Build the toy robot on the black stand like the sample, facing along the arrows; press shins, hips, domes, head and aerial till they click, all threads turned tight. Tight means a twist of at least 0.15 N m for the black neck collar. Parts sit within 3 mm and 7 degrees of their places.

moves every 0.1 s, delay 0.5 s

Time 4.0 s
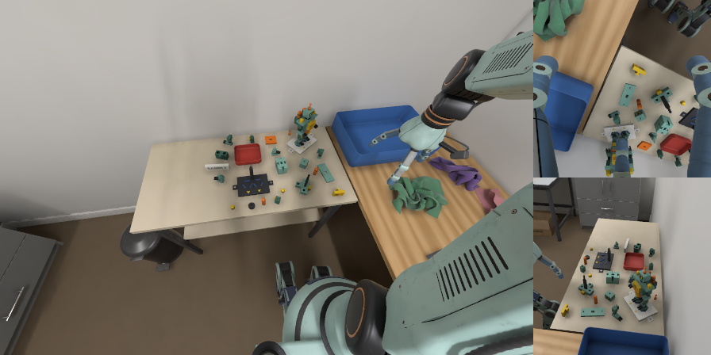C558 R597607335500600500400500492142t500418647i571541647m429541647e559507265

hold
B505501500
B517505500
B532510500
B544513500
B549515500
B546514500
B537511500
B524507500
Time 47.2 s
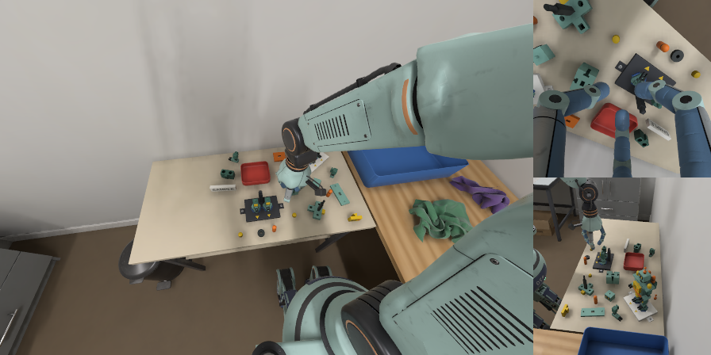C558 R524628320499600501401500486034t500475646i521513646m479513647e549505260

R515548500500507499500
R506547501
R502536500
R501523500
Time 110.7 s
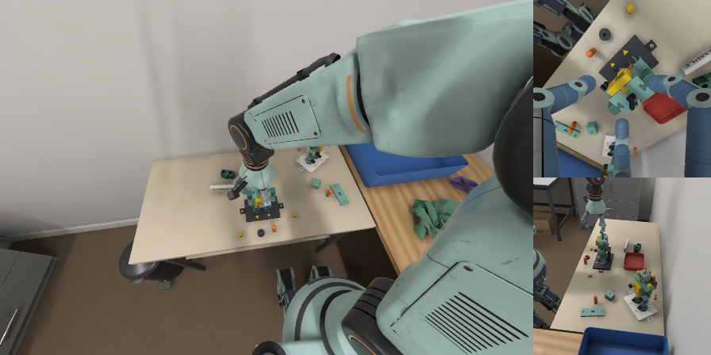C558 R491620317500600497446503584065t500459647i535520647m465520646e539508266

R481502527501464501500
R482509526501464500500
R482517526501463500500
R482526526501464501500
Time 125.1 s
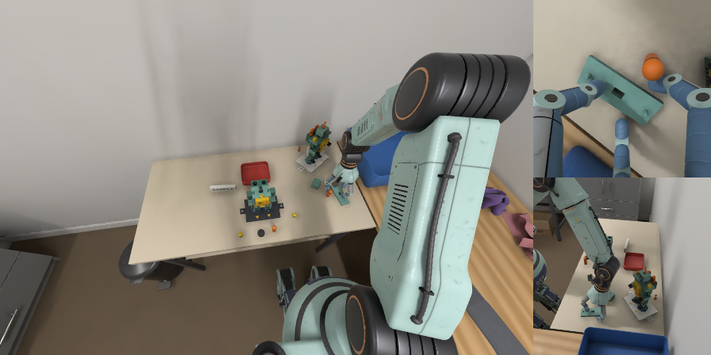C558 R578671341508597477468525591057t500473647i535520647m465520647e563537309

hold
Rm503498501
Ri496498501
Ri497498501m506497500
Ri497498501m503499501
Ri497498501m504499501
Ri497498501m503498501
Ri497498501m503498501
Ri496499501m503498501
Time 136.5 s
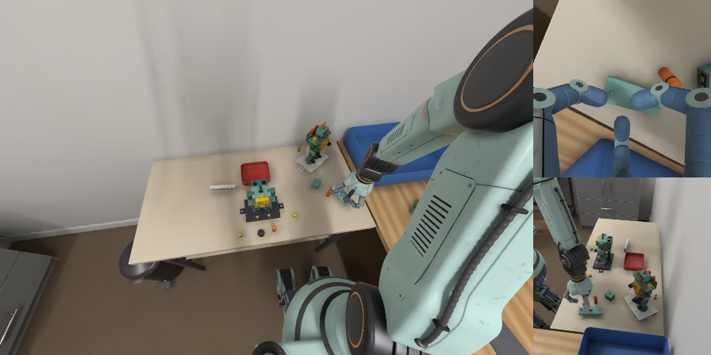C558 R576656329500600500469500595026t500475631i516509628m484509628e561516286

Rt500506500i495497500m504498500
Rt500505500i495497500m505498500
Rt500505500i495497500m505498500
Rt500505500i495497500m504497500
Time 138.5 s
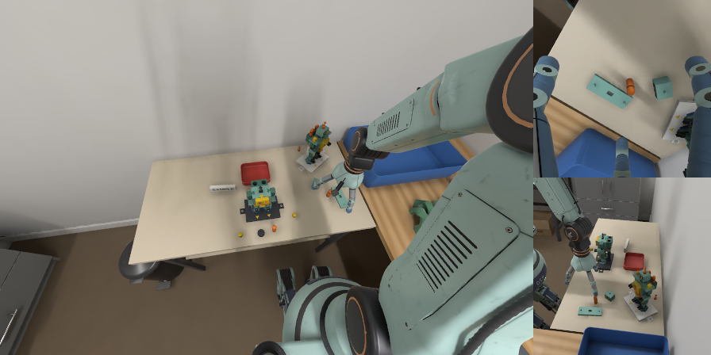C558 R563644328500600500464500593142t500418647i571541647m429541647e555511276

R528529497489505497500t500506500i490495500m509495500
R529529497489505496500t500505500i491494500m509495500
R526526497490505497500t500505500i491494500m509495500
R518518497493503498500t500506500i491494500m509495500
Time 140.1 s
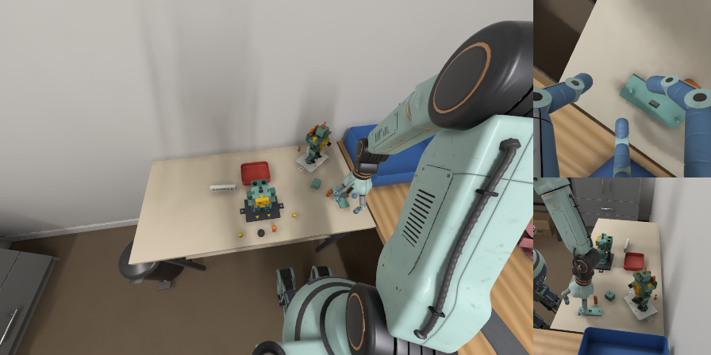C558 R581662325506597476476524594063t500458647i533519647m467519647e565526298

R500511500
R500518500
R500519500
R500515501
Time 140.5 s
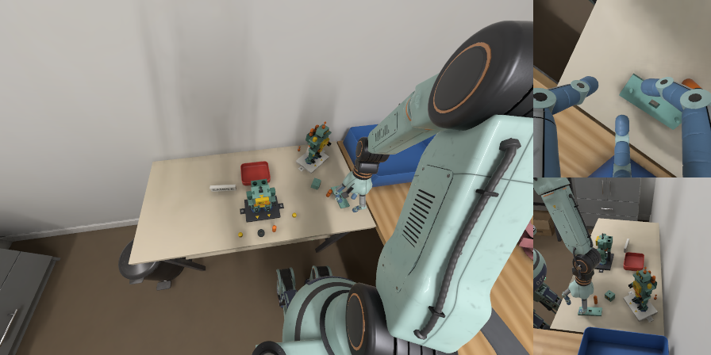C558 R581663325506597476476524594053t500464646i529516646m471517646e565526298

R500508500
hold
hold
hold
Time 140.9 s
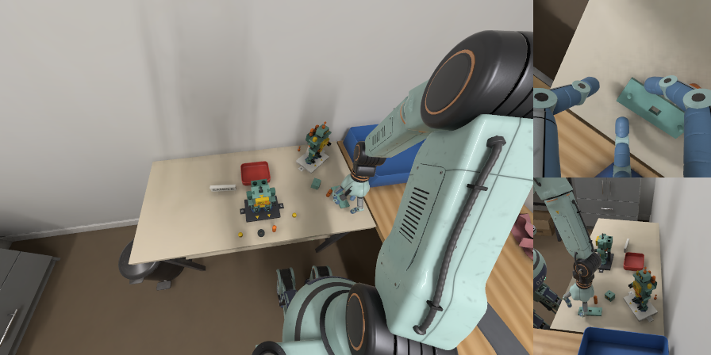C558 R581670325506597476476524594058t500463646i532518647m468519647e566530302

Rt500505501
Rt500504502
Rt500504502
Rt500504502
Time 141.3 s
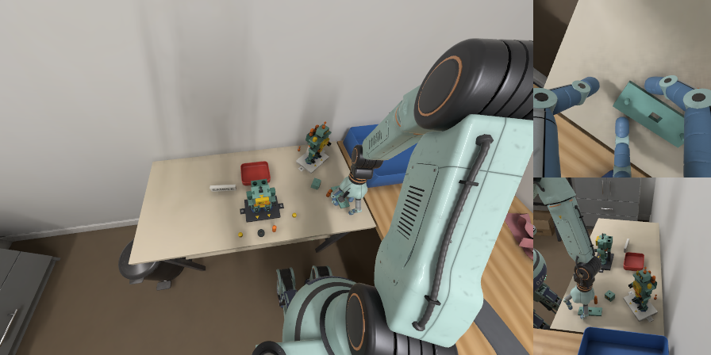C558 R581671325506597476476524594058t500463646i532518647m468519647e566531303

Rt500505501
Rt500507500
Rt500508499
Rt500508499
Rt500508499
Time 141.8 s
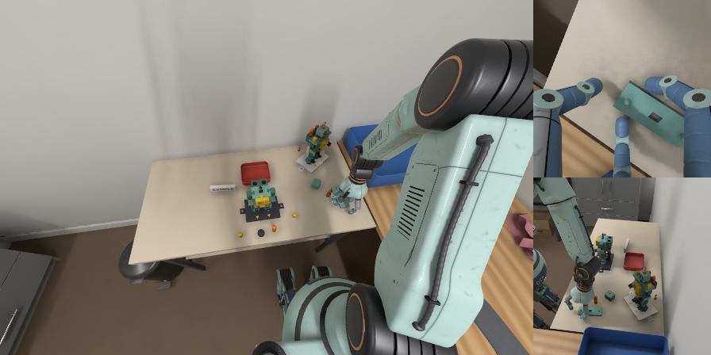C558 R581671325506597476476524594055t500467648i532518647m468519647e566531303

Rt500508499
Rt500507499
Rt500504499
Ri496497500m504497500
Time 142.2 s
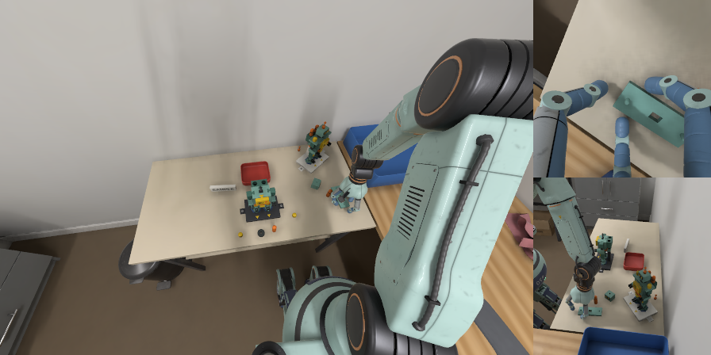C558 R581671325506597476476524594050t500476649i532518647m468519647e566531303

Ri497498501m503498501
Ri497498501m503498501
Ri497498501m503498501
Ri497498501m503498501
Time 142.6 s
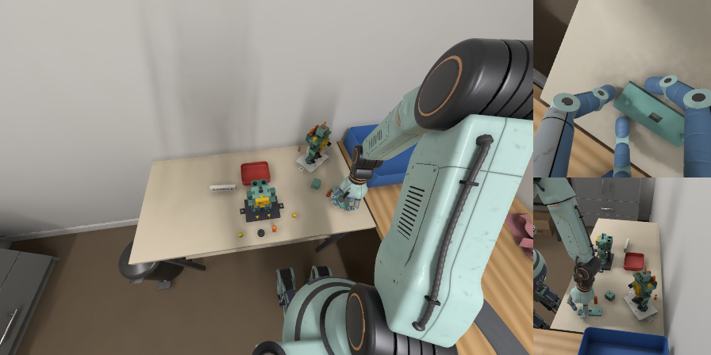C558 R581671325506597476476524594043t500485647i532518647m468519647e566531303

Ri497498501m503498501
Ri496499501m504499501
hold
Ri496500501m504500501
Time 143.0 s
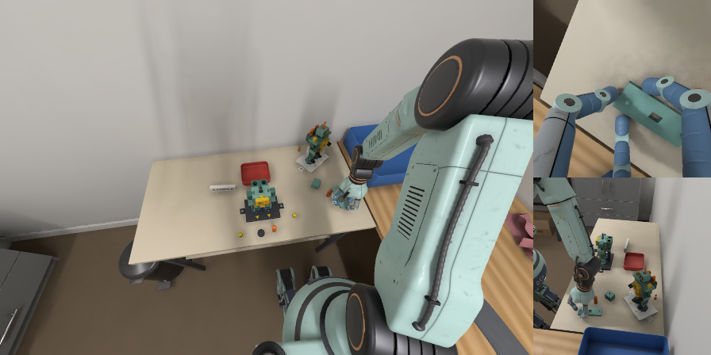C558 R581671325506597477476524594037t500486647i529516648m471516648e566531303

Ri496500501m504500501
Ri495501501m505500501
Rm505501501
hold
hold
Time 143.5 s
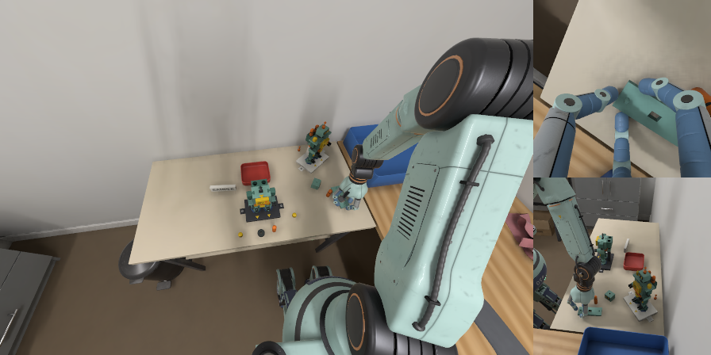C558 R581670325506597477476524594034t500486647i526514649m473515649e566531303

R500502495i494498500m503501500
R501501491i494498499
R501501492i494497499m504500500
Rm504499499
Ri495499499
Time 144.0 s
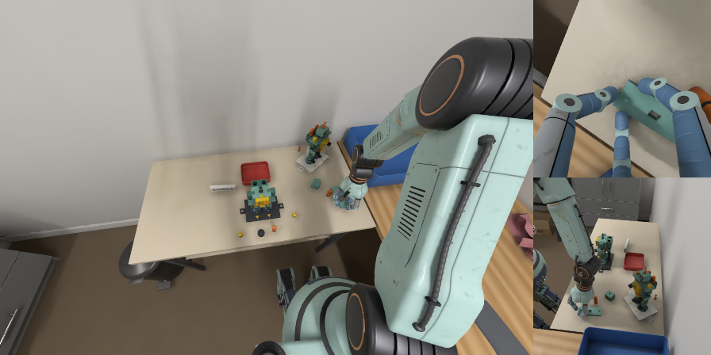C558 R581670325506597477476524594033t500486647i526514651m474515651e566531303

Rm505498499
R500501500500500500500i500501500m498502500
Ri503502500m496503500
Ri504504500m495504501
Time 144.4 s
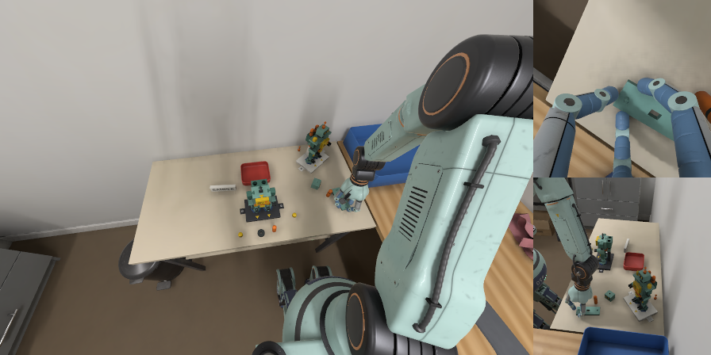C558 R582670323506597477476524594033t500486647i525513651m474516651e566530302

Ri504504500m495504501
R500501500i505504500
Ri505503500
Ri504501501m497503501
Ri501499501m498503501
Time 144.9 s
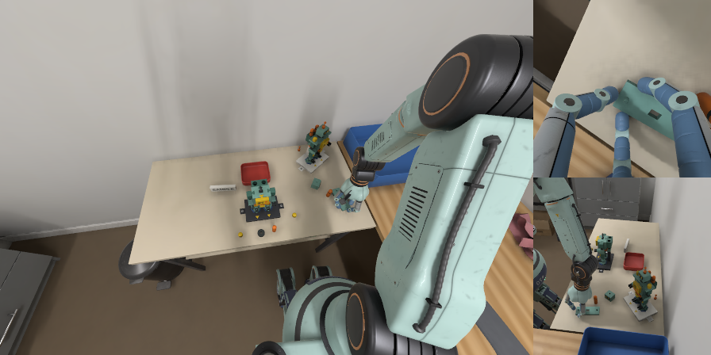C558 R582670323506597477476524594036t500486647i528515651m472516651e566530302

Ri498497501m499502501
Ri498496501m501501501
hold
Ri498500500m501500500
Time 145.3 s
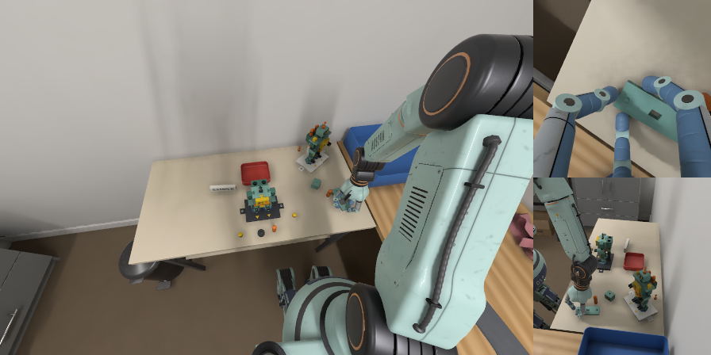C558 R582670323506597477476524594039t500486647i530516652m471517651e566530302

Ri499503499m501500499
R499501500i500506499
R500496500i501506499
R500490500i501505500
R500488500i502501499m498501499
R500491500i504500499m496501499
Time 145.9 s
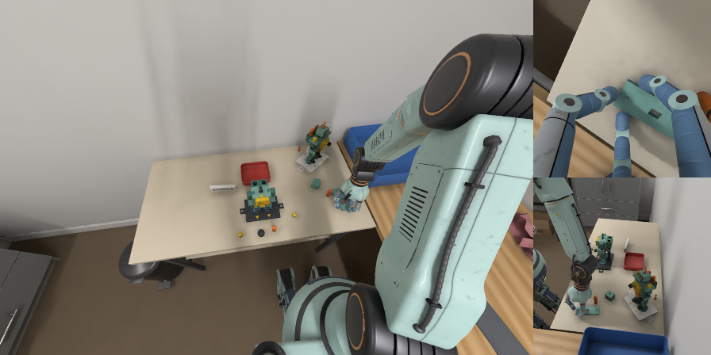C558 R582670323506597477476524594036t500486647i528514651m472516651e566530302

R501495500i504500499
Ri504501499m497502499
R500500500i503501499m497502499
Ri502500499m497502499
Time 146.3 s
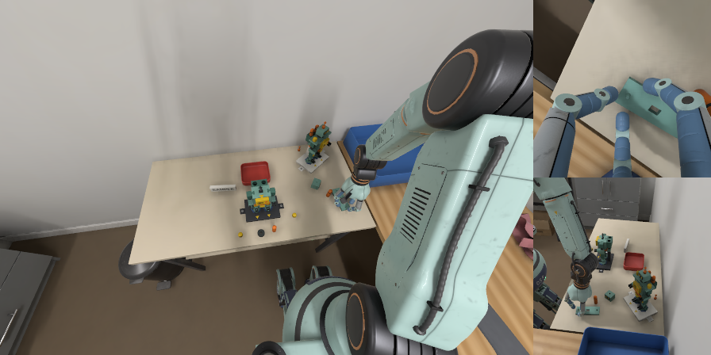C558 R582667323506597477476524594038t500486647i529519651m473517651e565528300

Ri501500499
Rt500491503i506503500m493504500
Rt500472506i517510502m482510502
Rt500453505i528516500m472516500
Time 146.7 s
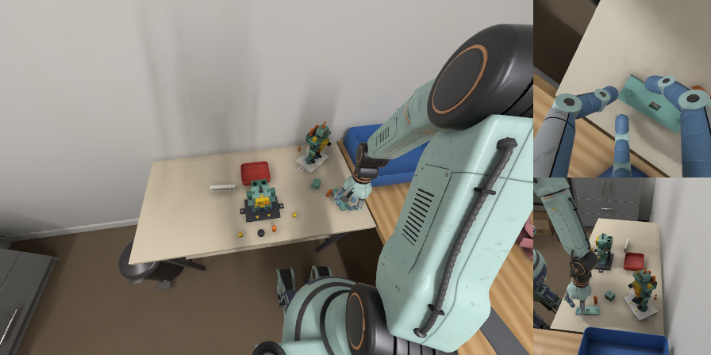C558 R582665323506597477476524594043t500486647i533520649m469518649e565527299

Rt500449499i527516498m472516498
Rt500464495i520512496m480512496
Rt500477494i512507497m488507497
Rt500490496
Rt500495498
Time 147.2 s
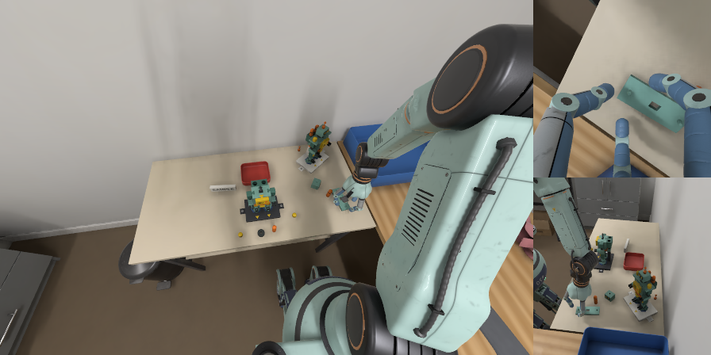C558 R582665323506597477476524594087t500459653i549528651m451528651e565527299

Rt500497499
R500500500501500500500t500504500i495497500m505497500
R500500502504499501500t500513500i490494500m510494500
R499501504508498502500m509494500
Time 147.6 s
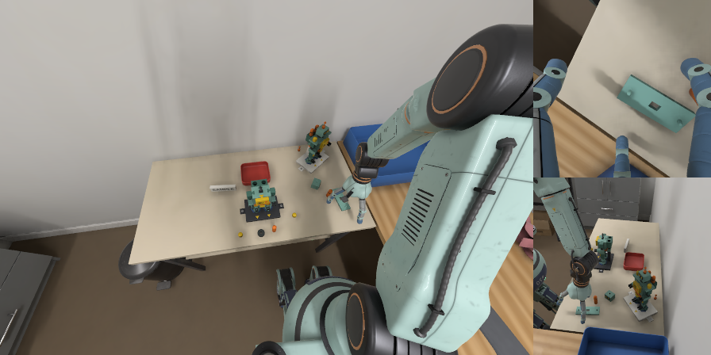C558 R582665323506597477476524594142t500420648i570541647m430541647e565527299

R498502506511497503500t500509499i491495499m509495499
R498502507514497504500t500506499i491495499m509495499
R499502506512497503500t500505500i491495500m509495500
R500501504508498502500t500505500i490494500m510494500
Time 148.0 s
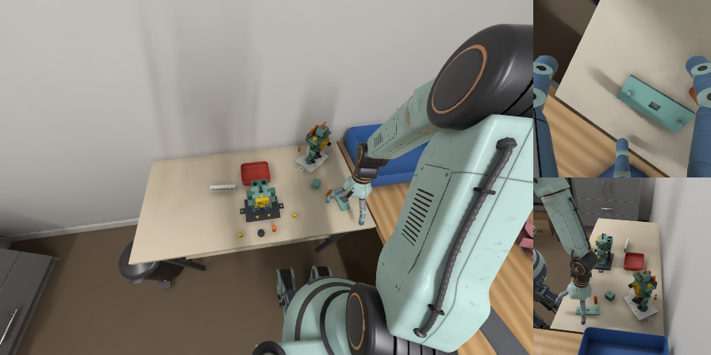C558 R582665323506597478476523594141t500421647i567539647m433539647e565526298

Rt500507500i489494500m511494500
Rt500508500i490494500m510494500
Rt500508500i490494499m510494499
Rt500508500i490494495m510494494
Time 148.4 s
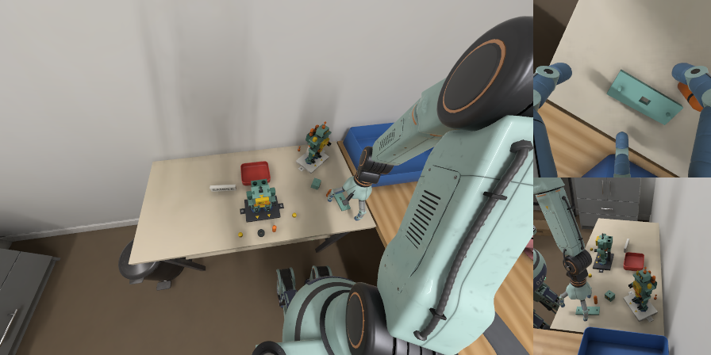C558 R581666326501600495471505596113t500434646i555532647m445532647e566524295

Rt500508500i490494491m510494491
Rt500509500i494497494m505497494
Rt500512495i497498495m503498496
Rt500512491
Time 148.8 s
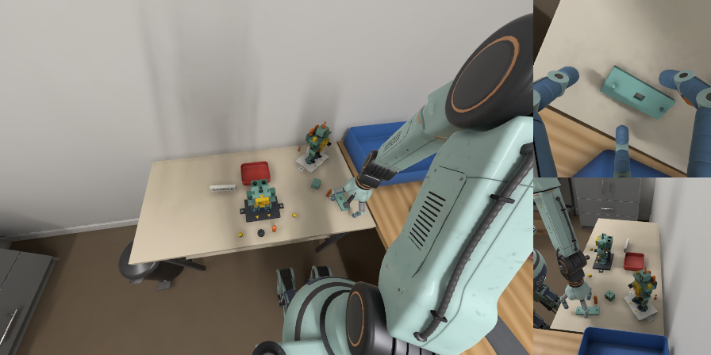C558 R581666327500600500470500595086t500444646i542524646m458524646e567524295

Rt500508497i494496497m506497497
Rt500498503i500500499m500500499
Rt500501497i501500500
Rt500507497i494496498m506496498
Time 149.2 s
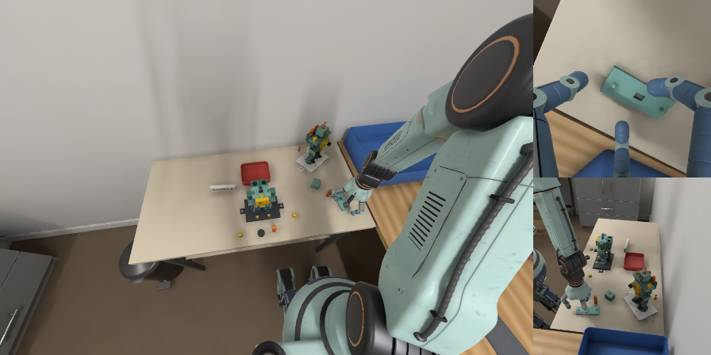C558 R581666327500600500470500595063t500456645i532519639m468518639e567524295

R499502500t500516493i485491494m515491494
R499510500500501500500t500500498i502501501m498501501
R499517499
R500518500500501500500
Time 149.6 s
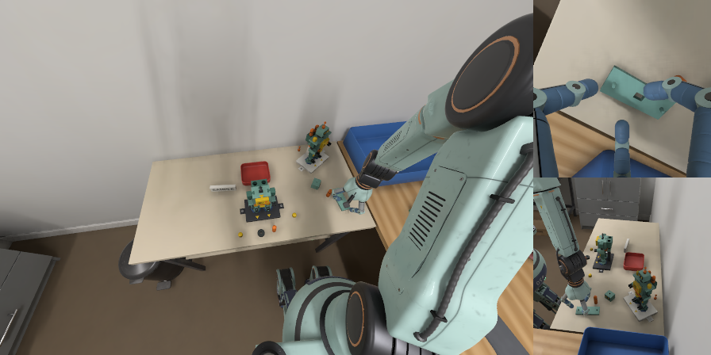C558 R581666327500600500470500595056t500461643i529517636m471517637e567524295

R500515500
R500509500
hold
hold
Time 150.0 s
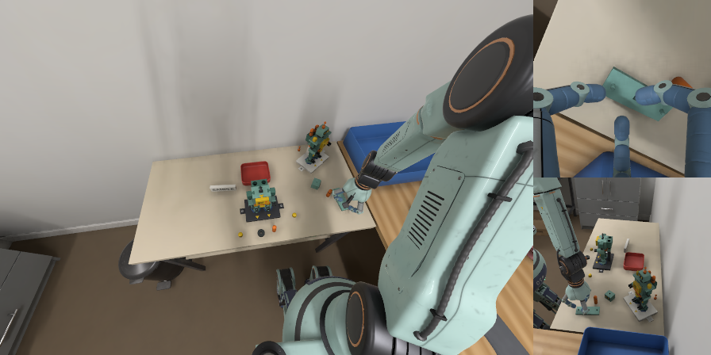C558 R580670327500600500471500596047t500467637i527515636m473515636e567526297

Rt500503497i496498495m504498495
Rt500505495
Ri496498496m504498496
Rt500502498i496498499m504498499
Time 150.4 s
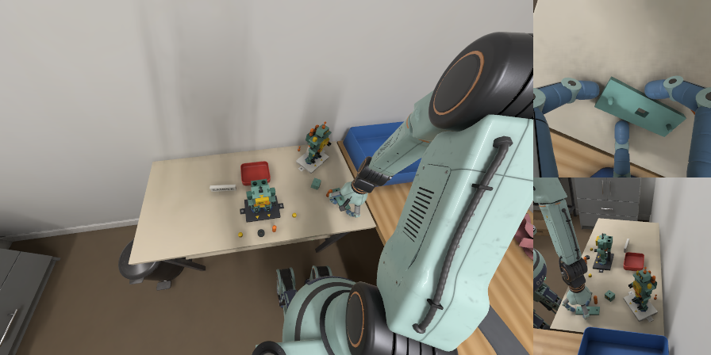C558 R580674327500600500471500596056t500464637i531517637m469518637e568529301

Ri496498500m504498500
Rt500501500i496498500m504498500
Rt500498502i499500499m501500499
Rt500501501i495498497m505498497
